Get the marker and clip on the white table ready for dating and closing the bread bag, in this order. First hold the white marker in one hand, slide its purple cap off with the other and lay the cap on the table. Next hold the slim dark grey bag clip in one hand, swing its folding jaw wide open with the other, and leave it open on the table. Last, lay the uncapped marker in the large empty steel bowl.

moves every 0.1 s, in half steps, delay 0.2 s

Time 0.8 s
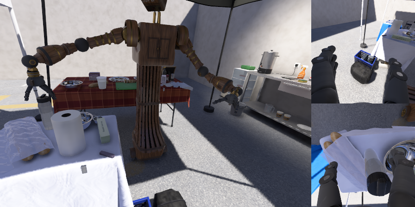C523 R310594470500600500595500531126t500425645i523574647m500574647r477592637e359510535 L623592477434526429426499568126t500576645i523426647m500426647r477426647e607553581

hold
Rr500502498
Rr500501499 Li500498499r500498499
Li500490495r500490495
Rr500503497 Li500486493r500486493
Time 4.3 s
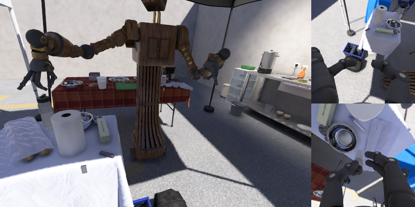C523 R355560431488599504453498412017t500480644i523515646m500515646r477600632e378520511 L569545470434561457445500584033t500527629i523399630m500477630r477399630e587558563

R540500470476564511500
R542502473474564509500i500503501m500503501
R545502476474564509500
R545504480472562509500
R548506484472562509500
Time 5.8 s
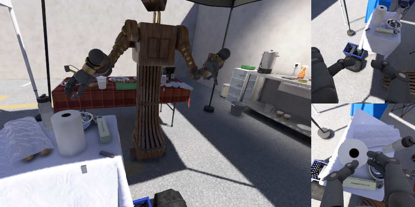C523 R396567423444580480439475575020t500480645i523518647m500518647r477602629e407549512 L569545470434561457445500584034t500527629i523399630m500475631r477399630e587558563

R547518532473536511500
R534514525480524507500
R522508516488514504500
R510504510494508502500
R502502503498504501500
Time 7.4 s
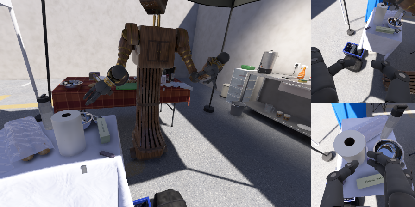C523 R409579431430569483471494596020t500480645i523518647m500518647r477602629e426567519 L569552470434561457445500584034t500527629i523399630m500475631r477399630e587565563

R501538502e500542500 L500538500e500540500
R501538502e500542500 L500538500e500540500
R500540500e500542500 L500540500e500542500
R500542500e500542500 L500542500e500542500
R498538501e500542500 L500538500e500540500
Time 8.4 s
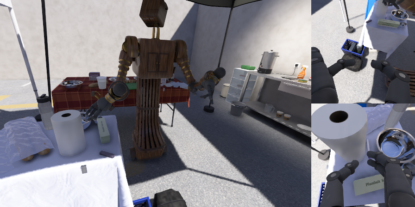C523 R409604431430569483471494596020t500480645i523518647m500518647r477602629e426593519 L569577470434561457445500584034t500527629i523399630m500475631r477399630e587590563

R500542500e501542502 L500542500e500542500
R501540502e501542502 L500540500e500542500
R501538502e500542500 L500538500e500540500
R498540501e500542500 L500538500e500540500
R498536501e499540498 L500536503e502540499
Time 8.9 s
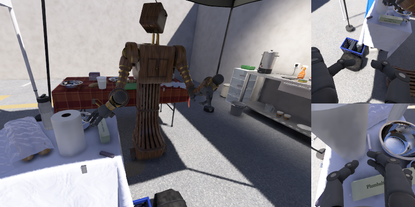C523 R409614431430569483471494596020t500480645i523518647m500518647r477602629e427602519 L569588470434561457445500584034t500527629i523399630m500475631r477399630e587599563

R500528500e499538496 L500528503e502538496
R500516500e500524497 L500516500e502524496
hold
hold
hold
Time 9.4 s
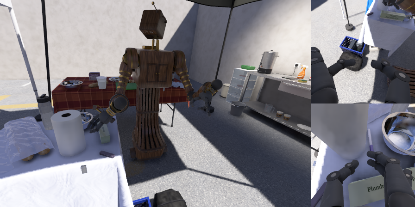C523 R409623431430569483471494596020t500480645i523518647m500518647r477602629e426612519 L569596469434561457445500584034t500527629i523399630m500475631r477399630e587609562

hold
hold
R491506504
R477512510501502502500
R461520515504506502500
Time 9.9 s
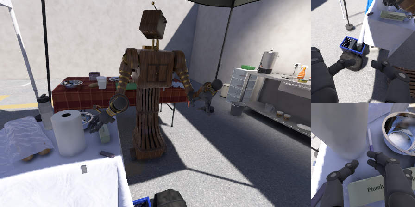C523 R409623432430569483471494596020t500480645i523518647m500518647r477602629e426611519 L569596470434561457445500584034t500527629i523399630m500475631r477399630e587609563

R451530518504508502500
R452536516504506502500
R460536510
R468534507
R472534506500502500500
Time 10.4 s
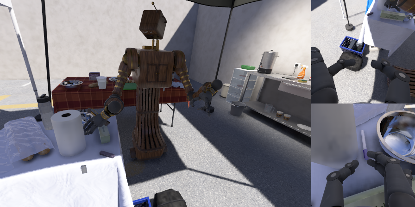C523 R398630435428568488476491597020t500480645i523518647m500518647r477602629e418611522 L569596470434561457445500584034t500527629i523399630m500475631r477399630e587609563

R478526504
R484520502
R488516501
R490516503
R491512502
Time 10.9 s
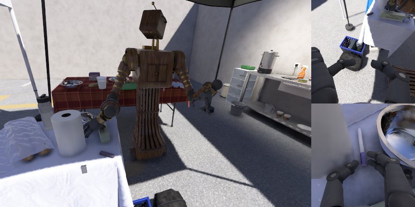C523 R392638436428568489477491597020t500480645i523518647m500518647r477602629e413611525 L569596470434561457445500584034t500527629i523399630m500475631r477399630e587609563

R493510500
hold
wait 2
R497506502t500504500i500495500m500495500
hold
Rt500504500i500495500m500495500
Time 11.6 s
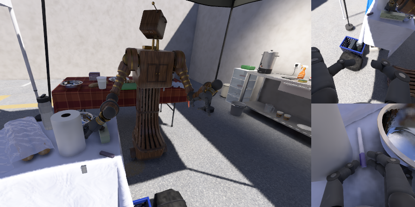C523 R390640436428568488476491597020t500481645i523518647m500518647r477602629e412611526 L569596470434561457445500584034t500527629i523399630m500475631r477399630e587609563

Rt500504500i500495500m500495500
Rt500504500i500495500m500497500
Rt500499500i500495500m500500499
Ri500494500m500500499
Ri500494500
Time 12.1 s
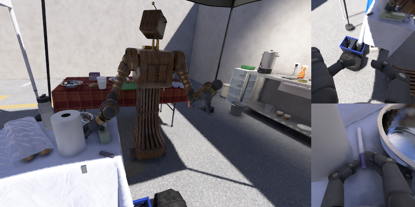C523 R390640436428568488476492597012t500484645i523511647m500513647r477602629e411611526 L569596470434561457445500584034t500527629i523399630m500475631r477399630e587609563

R498506501t500503499i500499499m500496499r500499501
Rt500506499i500499498m500494499r500494505
R501506502504500495500
R508504501504498489500r500494505
R516502501507498482500m500494498r500494505
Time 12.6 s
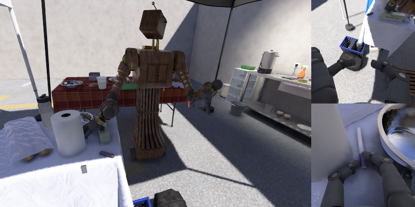C523 R390640436428568488476491597011t500484644i523505646m500513647r477601630e411611526 L569596470434561457445500584034t500527629i523399630m500475631r477399630e587609563

R523500500509498473500i500499500m500493497r500493505
R529500498511498469500r500493505
R529498498510498467500
R529498498509498468500r500496502
R527496499509498468500
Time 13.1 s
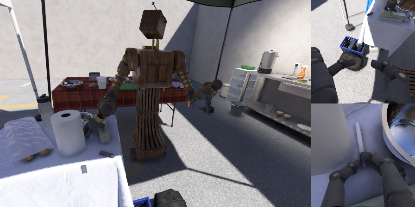C523 R394640436442581492473490596010t500486644i523505645m500514647r477591638e408608523 L569596470434561457445500584034t500527629i523399630m500475631r477399630e587609563

R524496499508498474500t500502499i500501500m500493498r500498501
R514496499505498484500m500494498r500497502
R507498500503500490500r500499500
R503500500501500494500i500501501m500496499r500502499
Rm500495499r500503498
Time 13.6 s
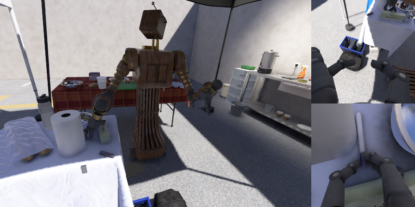C523 R401639436463593497469491595009t500486645i523504645m500513647r477586641e404604519 L569596470434561457445500584034t500527629i523399630m500475631r477399630e587609563

R500500500
Rt500503499m500495498
Rt500501500i500501500m500497499
Rt500499500i500501500m500501500
Rt500498500i500502500m500502500r500499501
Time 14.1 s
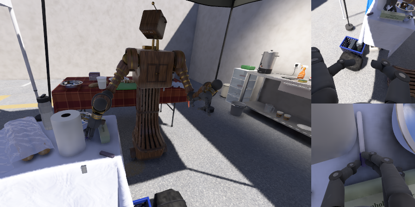C523 R402639436465594497469491595009t500486644i523504645m500512647r477588640e403604519 L569596470434561457445500584034t500527629i523399630m500475631r477399630e587609563

Rt500497500i500503500m500503500
Rt500496500i500505501m500504500
Rt500495500i500512501m500505500r500504497
Rt500497500i500514501r500509493
Rt500498500i500511501r500512492
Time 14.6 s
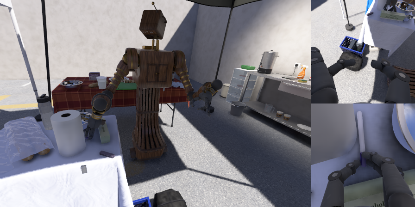C523 R402639436465594497469491595015t500483645i523507645m500515647r477588640e403604519 L569596470434561457445500584034t500527629i523399630m500475631r477399630e587609563

Ri500505501m500501499r500510493
Rr500507495
Rr500503497
hold
R500494500r500501498
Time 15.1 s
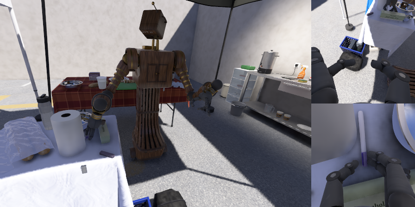C523 R402639436465594497469491595021t500480645i523520646m500519647r477601631e403604519 L569596470434561457445500584034t500527629i523399630m500475631r477399630e587609563

R500484500r500502498
R507472492498500504500r500502498
R515464481493498510500
R523462475490496513500
R525468473491496514500r500505495
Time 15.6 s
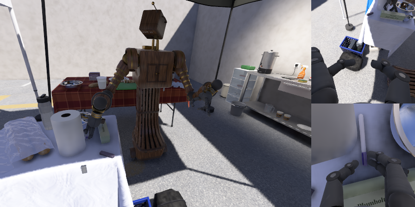C523 R402636435464593497469491595022t500480645i523520646m500519646r477598633e404603518 L569596470434561457445500584034t500527629i523399630m500475631r477399630e587609563

R519476478493498513500
R512486486496498508500
R507492492498498504500
hold
hold
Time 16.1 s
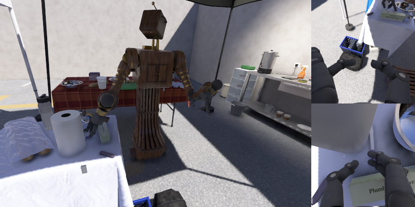C523 R407628429454588489467494594022t500480645i523520646m500519646r477598633e414605514 L569596470434561457445500584034t500527629i523399630m500475631r477399630e587609563

hold
Rt500497501i500504502m500503501
Rt500484505i500519504m500516504
Rt500467506i500547502m500535505
Rt500453501i500565490m500546500
Rt500457496i500556483m500539496
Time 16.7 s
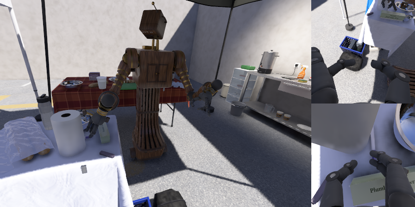C523 R408628429454588489467495594038t500472648i523531650m500528649r477598633e414605514 L569596470434561457445500584034t500527629i523399630m500475631r477399630e587609563

Rt500472494i500533485
Rt500485495i500514491
Ri500510492
Ri500509493
Rt500507499m500492499
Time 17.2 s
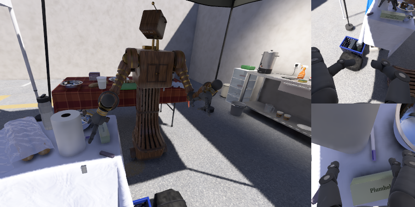C523 R407628429454588489467495594126t500427646i523594635m500573647r477598633e414605514 L569596470434561457445500584034t500527629i523399630m500475631r477399630e587609563

R498500501499500498500t500511500m500489500
R498502501t500511500m500489500
R498502501t500509499m500489499
R498502501502500499500t500507499m500489499
R500502503t500506500m500489500
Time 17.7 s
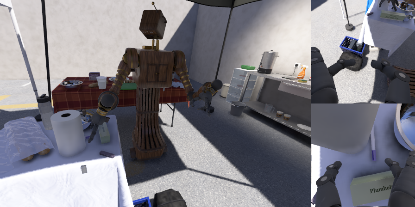C523 R407628429454588488467495594108t500436646i523603629m500561647r477598633e413605514 L569596470434561457445500584034t500527629i523399630m500475631r477399630e587609563

R500502503500500497500t500506500m500487499
R498502504t500507500m500487495
R495504504500500497500t500508500m500487490
R496506505t500509500m500487486
R498504504502500496500t500509498m500489489
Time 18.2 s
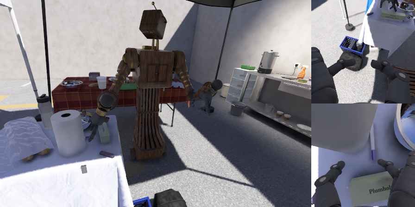C523 R407629430456589489467495594079t500445645i523603629m500541643r477598633e412605515 L569596470434561457445500584034t500527629i523399630m500475631r477399630e587609563

R498504504t500509495m500490494
R498504504500498497500t500510492m500491498
R498504504500498497500t500510489m500494499
R497502502500500497500t500512488m500494500
R498502501t500510491m500496500
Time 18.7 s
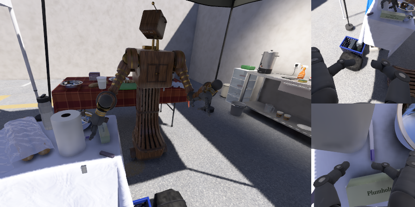C523 R406631431459590489466495594045t500461638i523603629m500524631r477598633e410604516 L569596470434561457445500584034t500527629i523399630m500475631r477399630e587609563

R500502503502500499500t500508495
Rt500506499
R498500501t500506500
R498500501t500504500m500498499
R498502501500500497500t500506498i500497502m500492496r500503497
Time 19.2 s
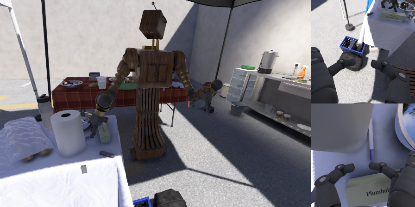C523 R406632431460591490466495594029t500473629i523603629m500520631r477598633e409604516 L569596470434561457445500584034t500527629i523399630m500475631r477399630e587609563

R500502503t500500499i500499500m500499499r500505496
Rt500505498i500497502m500494497r500503497
Rt500502501i500502498m500504502r500504496
Ri500502499m500504502r500504496
Rt500500501r500504496
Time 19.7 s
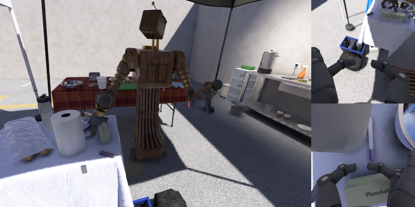C523 R406632431461591490466495594020t500478628i523600631m500515628r477598633e408604516 L569596470434561457445500584034t500527629i523399630m500475631r477399630e587609563

Rr500507494
R497504502500500497500
R495510506502500493500r500504496
R493516513504498492500r500501499
R489520516504498489500
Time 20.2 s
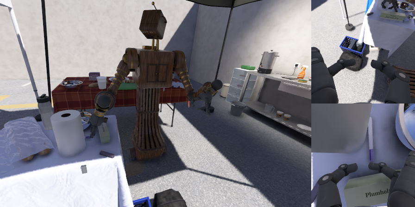C523 R406633432462592491466495594023t500478629i523603629m500519630r477603629e408604516 L569596470434561457445500584034t500527629i523399630m500475631r477399630e587609563

R488524517505498486500
R488524517506498485500
R489522516505500486500
R490522513503500490500
R490520507502500493500
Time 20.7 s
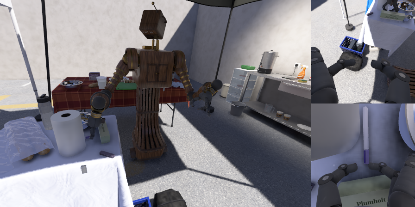C523 R403639436473596495464495593024t500478629i523602629m500520630r477603629e400602520 L569596470434561457445500584034t500527629i523399630m500475631r477399630e587609563

R490518503
R493514500
R493512500
R494508499
hold
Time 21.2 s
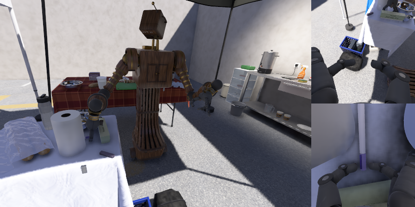C523 R401644437477597496464495593023t500479628i523602629m500520630r477603629e396602522 L569596470434561457445500584034t500527629i523399630m500475631r477399630e587609563

hold
R496506501t500503501m500496500
R494504499t500504501m500495500
hold
Rt500503501m500495500
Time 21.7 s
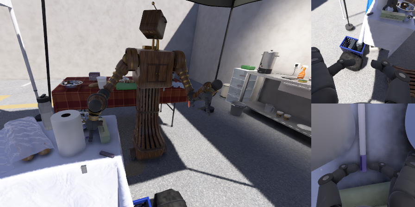C523 R400644437477597496464496593020t500480628i523602630m500518630r477603629e396601522 L569596470434561457445500584034t500527629i523399630m500475631r477399630e587609563

Rm500495500
Rt500502501
R500496503502498499500t500503501m500498500
R504488502t500499500m500498499r500499501
R508480501t500501499i500497503m500495497r500495504
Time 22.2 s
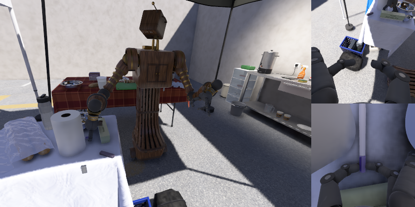C523 R400644437477597496464496593011t500484628i523602630m500512631r477603629e396601522 L569596470434561457445500584034t500527629i523399630m500475631r477399630e587609563

R513476500i500494505r500494505
R513478500t500503499i500493506m500495498r500494505
R510482500t500502500m500498500r500494505
Rr500494504
Ri500499500m500497499r500497502
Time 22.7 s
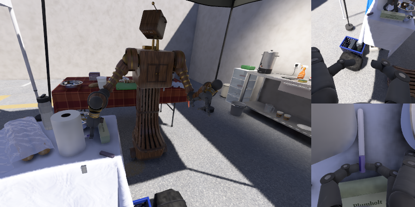C523 R403639437477597496463495593009t500484628i523597635m500511630r477597634e396601521 L569596470434561457445500584034t500527629i523399630m500475631r477399630e587609563

hold
Ri500501499r500498501
R501496502t500502499m500496498r500498501
R506486505500498497500t500504498i500503498m500493496r500496502
R516472511502492496500t500505497i500501500m500491495r500494504
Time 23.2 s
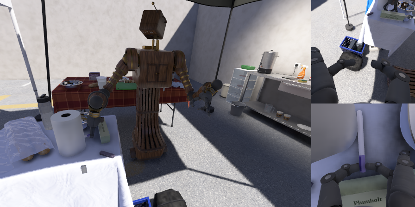C523 R403639437477597496463495593010t500484629i523592638m500511631r477591638e396601521 L569596470434561457445500584034t500527629i523399630m500475631r477399630e587609563

R527454519501484492500i500499501r500493504
R540440532500476490500t500506497i500497502m500491495r500493504
R556438553496462488500i500496502m500490494r500494503
R572444568493448485500t500507496i500497502m500488493r500495502
R585450568492440486500t500508496i500496502m500486492r500496502
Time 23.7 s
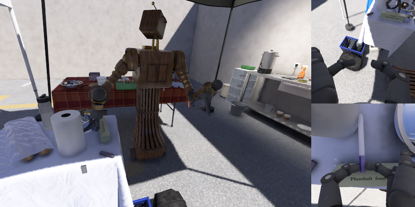C523 R410628443484599493449498586008t500485628i523591639m500510630r477583643e392598522 L569596469434561457445500584034t500527629i523399630m500475631r477399630e587609563

R595456558489434486500t500509495i500495503m500484490
R600464542489432486500t500511494i500496502m500483489
R602470525487432487500t500512494i500496502m500481488
R606476510486432485500 L495500496495506496500
R608480500485432487500i500497501 L487498490488512494500
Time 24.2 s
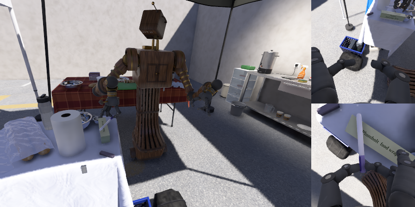C523 R435616458505598480410513542007t500485628i523584642m500510630r477578645e384596529 L569596470434561457445500584034t500527629i523399630m500475631r477399630e587609563

R611486488483434485500i500497501m500481487 L470498477479524489500
R614492478482434483500t500511493i500497501 L455500464471534482500
R618496473479436483500i500497501 L440500451464542480500
R621498471479438483500t500510494m500482488r500499500 L431502442461546479500
R624500471478442481500m500481488 L429502441460548480500
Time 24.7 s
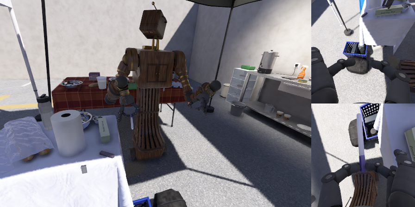C523 R470611454535591477408529472007t500486628i523579644m500510631r477578645e415613525 L559596462431561461470525592034t500527629i523399630m500475631r477399630e577607553

R622500472477446480500t500511493m500480487 L432504441460550480500
R615500480477452480500 L438504445459550483500
R606498487479458479500 L441502449459550483500
R589498495481468482500 L451502459459550483500
R568496501486478485500 L463502468459550486500
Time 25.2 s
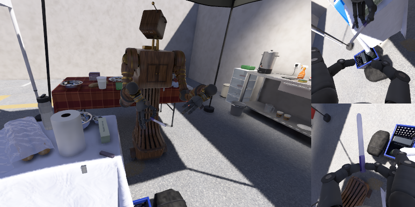C523 R500611449559579483436532430007t500486628i523578645m500510631r477577645e440615524 L543597448426560471514557581034t500527629i523399630m500475631r477399630e565599541

R545498503490486490500t500510494m500483488 L476500478463548488500
R528498504495492494500t500506497i500499501m500488493r500499501 L486500485467542490500
R512498503498496497500t500504498m500490495 L489506488474534492500
Rr500500501 L490512487481526495500
L487516483489514498500
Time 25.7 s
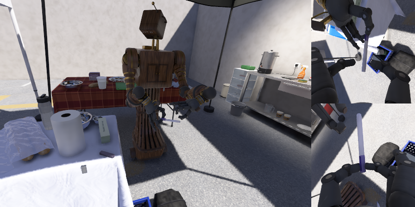C523 R515611449569571486452531418007t500486628i523578645m500510631r477577645e452615525 L535598441423561484550575543034t500527629i523399630m500475631r477399630e561588530

Rt500505497r500501499 L484520479496504498500
L485518481499500498500
L489512486
L495506494
hold
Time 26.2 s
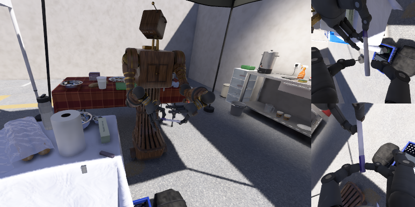C523 R515611449569571486452531418008t500485628i523577646m500510631r477577645e452615525 L531603436422562487555576533034t500527629i523399630m500475631r477399630e560582526

L498500501500500500500
hold
Rt500506497i500501499m500489493
R500500500t500509495i500502499m500485490r500501500 L502502503
Ri500501499m500484490 L506504505
Rt500510495m500483490 L508506507
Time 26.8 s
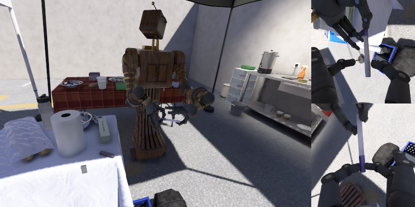C523 R515611449569571486452531418008t500485628i523577646m500510631r477578645e452615525 L530604435422562487555576533034t500527629i523399630m500475631r477399630e560581526

Rr500499500 L506504505
hold
hold
Lt500496500m500504500
Lt500495500m500505500
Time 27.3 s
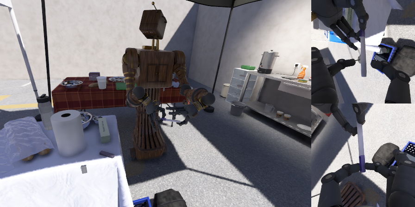C523 R515611449569571486452531418007t500485628i523578645m500510631r477578645e452615525 L532605436422562487555576533034t500527629i523399630m500475631r477399630e561583527

Lm500505500
Lt500496500m500505500
Lm500505500
Lt500497499m500505500
Lt500497499m500505500
Lt500496500m500505500
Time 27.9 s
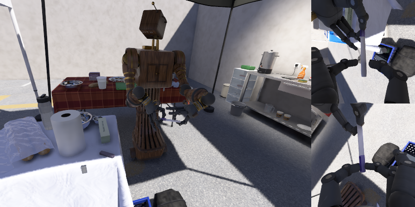C523 R515611449569571486452531418007t500485628i523578645m500510631r477578645e452615525 L532605436422562487555576533022t500521630i523399630m500482631r477399630e561583527

Lt500496500m500505500
Lt500496500m500505500
Lt500496500m500505500
Lt500500499m500501499
Lt500494495i500501500m500511493r500501500
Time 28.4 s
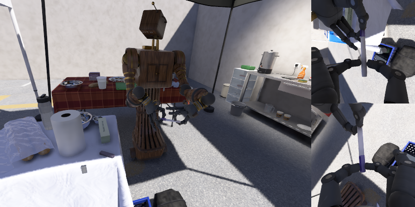C523 R515611449569571486452531418007t500485628i523578645m500510631r477578645e452615525 L532605436422562487555576533009t500516630i523399630m500490631r477399630e561583527

Lt500487491i500503503m500521485r500503503
Lt500482487i500506505m500527477r500506505
Lt500481487i500506505m500528476r500506505
Rt500511493m500482487 Li500506505m500529474r500506505
Rt500511494i500499501m500482488 L501500502i500506504r500506504
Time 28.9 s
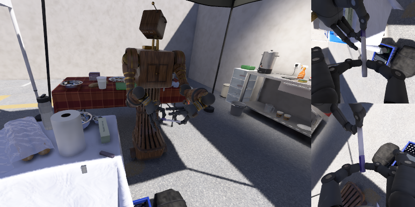C523 R515611449569571486452531418007t500485629i523578645m500510631r477578645e452615525 L532605436422562487555577533007t500515628i523403634m500490630r477403634e561583527

Rt500510494m500483488 Lm500530474
R498498501t500512493m500480486 Li500504502r500503502
R497498502t500514491m500477483 Li500505503r500505503
R495500504t500516490m500475480 Li500506503
R491500504t500518488i500501500m500472477 Li500506503
R489500506t500520486m500470473 Lm500530473r500503502
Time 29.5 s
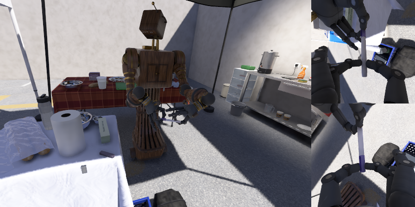C523 R515611449569571486452531418007t500485629i523577646m500510631r477578645e452616526 L532605436422561487555577533007t500515628i523412640m500490631r477412640e561583527

R486502508t500520485m500469471 Lt500482486i500505502r500503501
R486502511
R484502512i500500499
R484502509 Li500502501r500503501
R480504513 Lr500504502
